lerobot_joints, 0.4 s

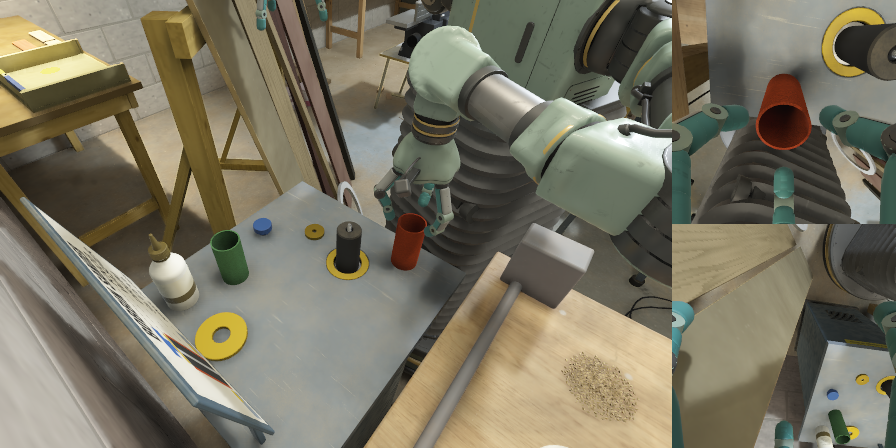R joints -9 135 11 118 -74 84 95, 359 -363 306, 0 0 -100, 0 100 0, 142, tips 0 -82 147, 71 41 147, -71 41 147. L joints 88 37 -88 133 -127 112 29, 353 134 122, 0 0 -100, 87 -50 0, 63, tips 0 39 146, 34 -20 146, -34 -20 146. Torso joints 258. Base. Camera 677 446 523, -35 -62 -71, -88 48 1
{"right_j1.pos": -8.6, "right_j2.pos": 134.8, "right_j3.pos": 11.5, "right_j4.pos": 117.7, "right_j5.pos": -73.5, "right_j6.pos": 83.8, "right_j7.pos": 94.6, "right_grip.pos": 100, "right_thumb_x.pos": 0.0, "right_thumb_y.pos": -81.8, "right_thumb_z.pos": 146.7, "right_index_x.pos": 70.7, "right_index_y.pos": 40.8, "right_index_z.pos": 146.7, "right_middle_x.pos": -70.7, "right_middle_y.pos": 40.8, "right_middle_z.pos": 146.7, "left_j1.pos": 87.9, "left_j2.pos": 37.3, "left_j3.pos": -88.1, "left_j4.pos": 133.3, "left_j5.pos": -127.3, "left_j6.pos": 111.9, "left_j7.pos": 29.5, "left_grip.pos": 44, "left_thumb_x.pos": 0.0, "left_thumb_y.pos": 39.5, "left_thumb_z.pos": 146.1, "left_index_x.pos": 34.0, "left_index_y.pos": -19.6, "left_index_z.pos": 146.4, "left_middle_x.pos": -34.5, "left_middle_y.pos": -20.0, "left_middle_z.pos": 146.3, "t1.pos": 258.3, "forward.pos": 0.0, "left.pos": 0.0, "turn_left.pos": 0.0}

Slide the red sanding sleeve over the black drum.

{"right_j1.pos": -8.6, "right_j2.pos": 134.8, "right_j3.pos": 11.5, "right_j4.pos": 117.7, "right_j5.pos": -73.5, "right_j6.pos": 83.8, "right_j7.pos": 94.6, "right_grip.pos": 100, "right_thumb_x.pos": 0.0, "right_thumb_y.pos": -81.8, "right_thumb_z.pos": 146.7, "right_index_x.pos": 70.7, "right_index_y.pos": 40.8, "right_index_z.pos": 146.8, "right_middle_x.pos": -70.7, "right_middle_y.pos": 40.8, "right_middle_z.pos": 146.8, "left_j1.pos": 86.9, "left_j2.pos": 37.4, "left_j3.pos": -88.9, "left_j4.pos": 133.2, "left_j5.pos": -128.4, "left_j6.pos": 111.2, "left_j7.pos": 29.6, "left_grip.pos": 44, "left_thumb_x.pos": 0.0, "left_thumb_y.pos": 39.6, "left_thumb_z.pos": 146.1, "left_index_x.pos": 33.5, "left_index_y.pos": -19.2, "left_index_z.pos": 146.4, "left_middle_x.pos": -34.6, "left_middle_y.pos": -20.0, "left_middle_z.pos": 146.2, "t1.pos": 258.3, "forward.pos": -0.2, "left.pos": 0.0, "turn_left.pos": 0.0}
